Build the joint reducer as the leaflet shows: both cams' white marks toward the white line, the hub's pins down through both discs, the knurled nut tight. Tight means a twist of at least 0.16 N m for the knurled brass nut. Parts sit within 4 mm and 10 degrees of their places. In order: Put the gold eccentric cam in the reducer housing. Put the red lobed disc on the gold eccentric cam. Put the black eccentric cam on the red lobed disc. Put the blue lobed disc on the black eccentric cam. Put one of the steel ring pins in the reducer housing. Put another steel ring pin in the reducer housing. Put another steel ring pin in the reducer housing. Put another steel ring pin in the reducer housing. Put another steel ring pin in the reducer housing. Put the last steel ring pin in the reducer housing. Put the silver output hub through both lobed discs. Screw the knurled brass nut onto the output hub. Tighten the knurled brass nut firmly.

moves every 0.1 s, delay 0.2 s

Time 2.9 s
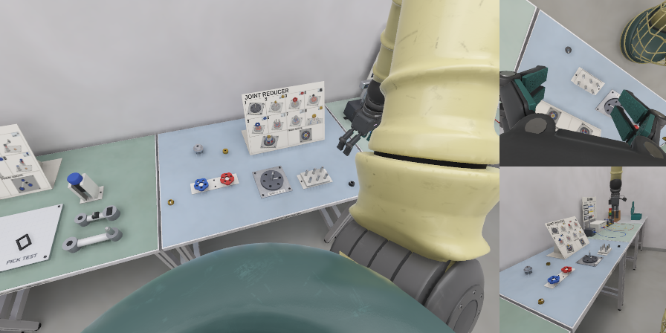C552 R597651389499600500415499447112e559484354 E468552

hold
R500499500 B501500496
B504500485
B507500470
R501500499 B510500456
B513499445
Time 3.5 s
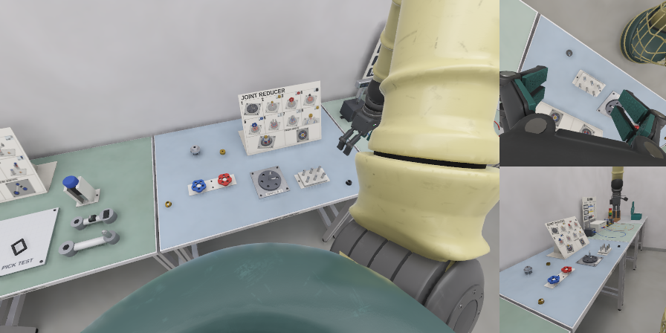C552 R597651389500600500415499447112e558484354 E468552

R502500499 B516499436
R501500499 B517499430
B517499427
B517499428
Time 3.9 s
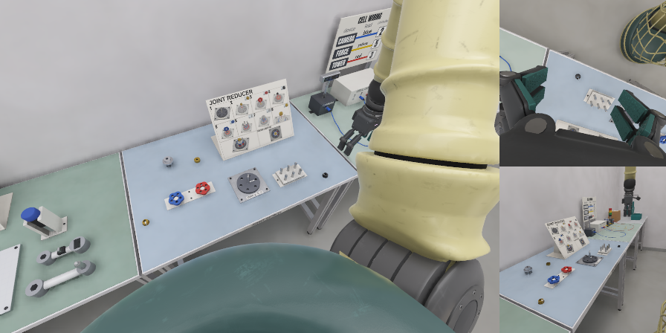C552 R597651389499600500415499447112e557484355 E468552

B517499432
B515499439
B512499450
R498499499 B509500463
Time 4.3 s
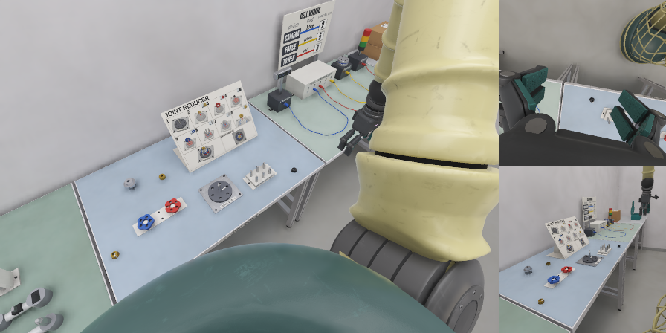C552 R597651389499600500415499447112e557484354 E468552

R498499499 B506500477
hold
R497499501
hold
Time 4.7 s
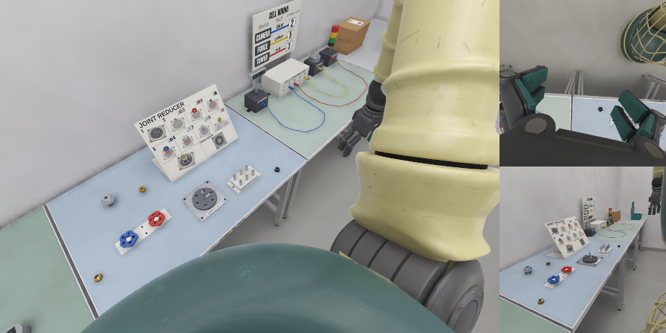C552 R597651389499600500415499447112e559484354 E468552

hold
hold
hold
E512504
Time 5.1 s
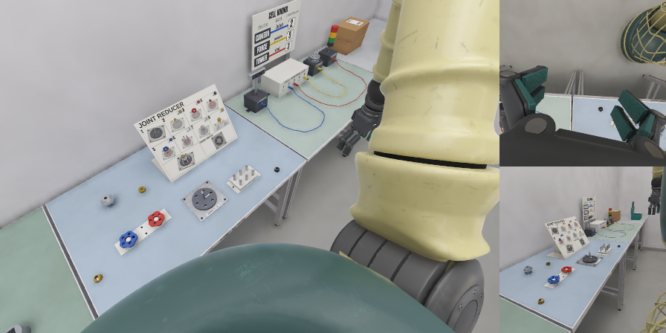C552 R597651389499600500415499447112e559484354 E468552

E536514
E563524
E576529
E567525
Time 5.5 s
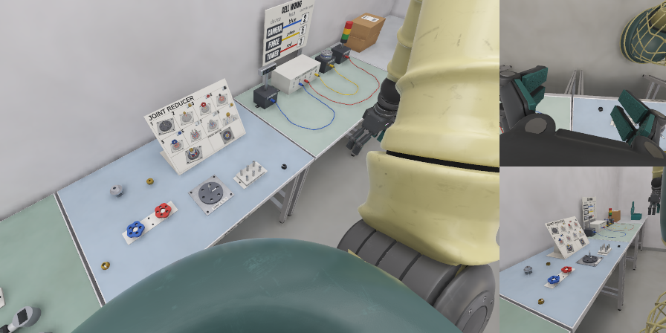C554 R609650382499600500411499454112e569484349 E472554

hold
hold
hold
hold
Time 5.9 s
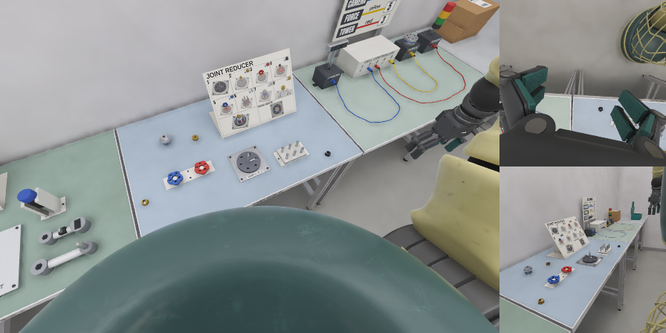C559 R645648350499600500402499478112e598482329 E487559

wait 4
R498501500
R494504501
R490509503500500501500
R485513506
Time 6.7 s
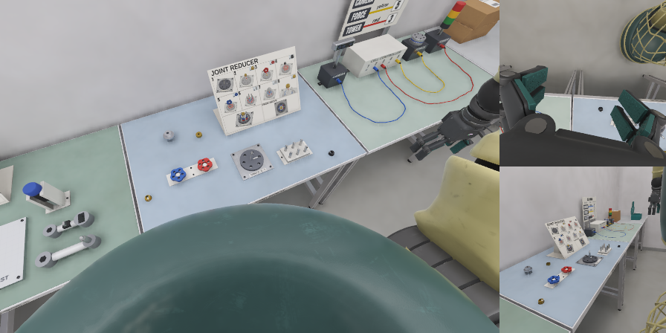C559 R646649348499600500402499479112e599482328 E488560

R480516508501500502500
R476520508501500502500
R471523508501500503500
R466525509501500503500
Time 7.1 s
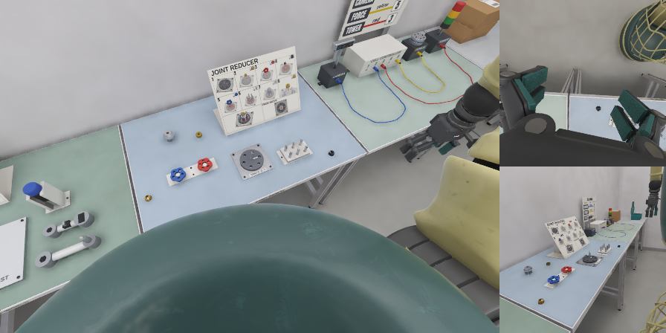C559 R640654351498600500402498479112e601485330 E488560

R461526510501500504500
R456528509501500504500
R452528509501501504500
R448528508502501505500
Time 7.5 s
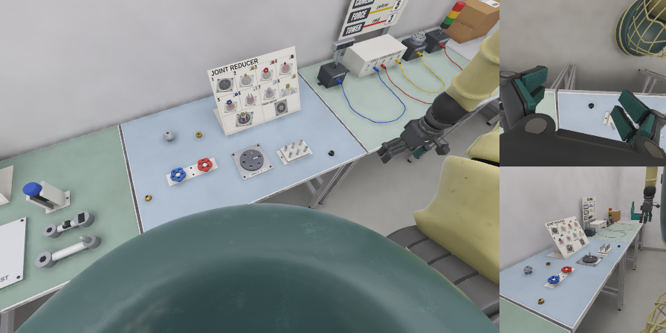C559 R626665355493600501402494479112e604491335 E488560

R444526508502501506500
R441524507502502506500
R438521507502503506500
R438518507502502506500
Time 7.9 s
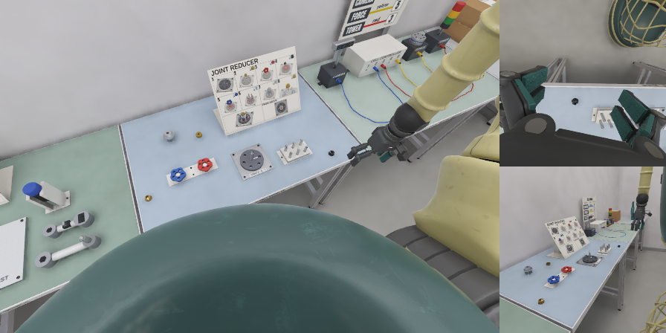C559 R604677358487599502403487480112e609501340 E488560

R438515506503502505500
R438512506503502505500
R440509506504501504500e516530507
R440506506504501504500e516531507
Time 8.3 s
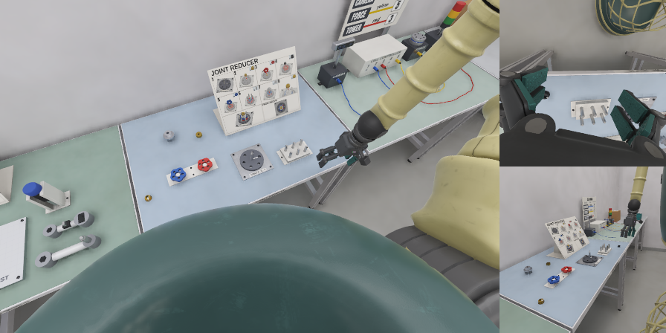C559 R578686361480598505403481483112e613512345 E488560

R442502505504502504500e516531506
R443499504503503504500e513531507
R447498500502504502500e509531508
R452499495501506500500e504531510
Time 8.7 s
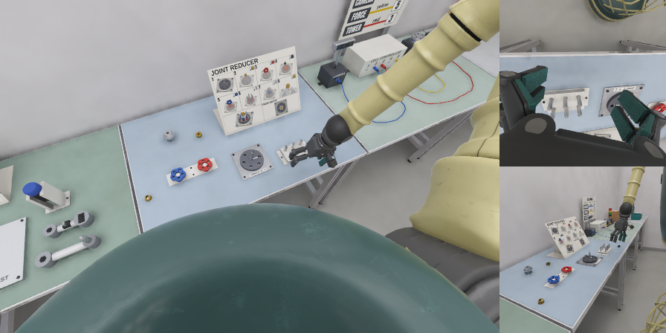C559 R552688364476596510404477485112e617524350 E488560

R457499490500507498500e501532511
R461498488499507497500e499532511
R465497486498507496500e497530511
R468496485497507496500e497529510
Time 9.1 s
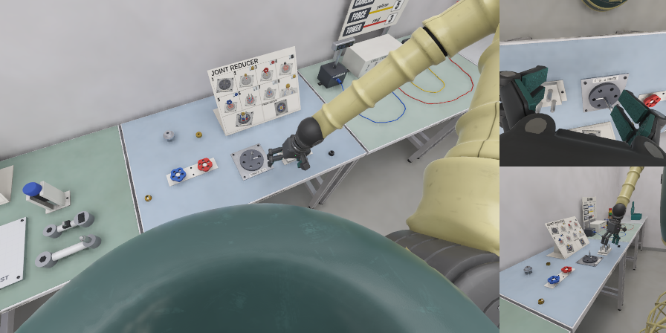C559 R532688362478597513403478492112e617536355 E488560

R471494484496506496500e496528509
R474493484496506496500e496527508
R477492483497505496500e497526507
R480491483497505497500e496525505
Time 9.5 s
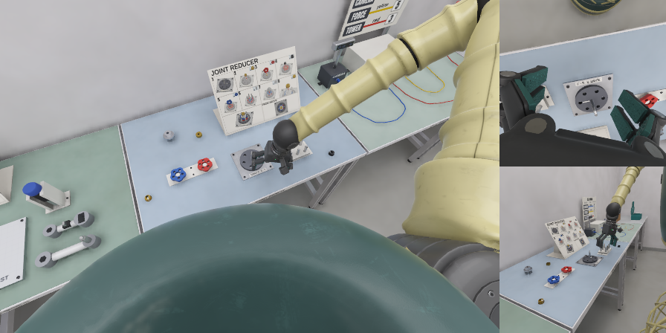C559 R518686356486598511401485504112e614548359 E488560

R483490484496504497500e497522504
R486491485496504496500e497520505
R488491486497503497500e497518504
R490491488497503497500e498518502
